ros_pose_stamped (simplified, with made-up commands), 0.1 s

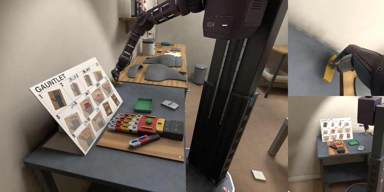R 316 -605 39, -13 -5 -99, 37 -93 0, 0, tips 13 32 105, 14 46 105, 6 37 57, -8 33 52, -17 33 46. Base. Camera 725 403 478, -48 -74 -47, -84 54 2
pose: {position: {x: 0.3156, y: -0.6053, z: 0.0386}, orientation: {x: 0.980, y: 0.185, z: -0.069, w: 0.014}}
gripper: {position: 0.0000}
thumb: {thumb_x: 0.0127, thumb_y: 0.0317, thumb_z: 0.1046}
index: {index_x: 0.0136, index_y: 0.0461, index_z: 0.1055}
middle: {middle_x: 0.0055, middle_y: 0.0368, middle_z: 0.0571}
ring: {ring_x: -0.0084, ring_y: 0.0331, ring_z: 0.0517}
little: {little_x: -0.0174, little_y: 0.0331, little_z: 0.0464}
base: {forward: 0.0000, left: 0.0000, turn_left: 0.000}

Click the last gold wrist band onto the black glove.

pose: {position: {x: 0.3216, y: -0.5843, z: 0.0836}, orientation: {x: 0.984, y: 0.162, z: -0.067, w: 0.011}}
thumb: {thumb_x: 0.0136, thumb_y: 0.0401, thumb_z: 0.1019}
index: {index_x: 0.0149, index_y: 0.0389, index_z: 0.1031}
middle: {middle_x: 0.0055, middle_y: 0.0368, middle_z: 0.0546}
ring: {ring_x: -0.0085, ring_y: 0.0332, ring_z: 0.0509}
little: {little_x: -0.0175, little_y: 0.0331, little_z: 0.0448}
base: {forward: 0.0002, left: 0.0000, turn_left: 0.000}
